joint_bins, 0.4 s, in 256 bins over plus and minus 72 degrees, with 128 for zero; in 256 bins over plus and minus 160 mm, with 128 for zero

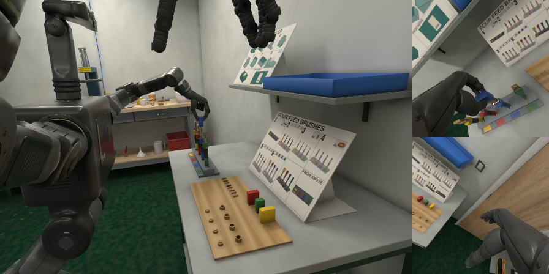R joints 153 72 -84 94 -82 115 -156, 324 -423 498, 0 0 -100, 100 -1 0, 96, tips 15 -12 123, 21 106 124, 4 106 125, -13 107 122, -28 104 102. L joints 129 76 -105 120 78 -77 45, 444 342 250, 0 5 -100, -100 -2 0, 12, tips 15 -34 124, 24 -61 125, 6 -62 125, -10 -42 56, -22 -42 50. Torso joints 252. Base. Camera 255 -701 462, 19 94 -28, 97 -22 -7

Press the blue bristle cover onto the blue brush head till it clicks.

128 128 128 128 128 128 128 255 128 128 128 128 128 128 128 128 128 128 128 128 128 128 128 125 129 127 133 119 128 140 0 128 128 128 128 128 128 128 128 128 128 128 128 128 128 128 128 128 128 128
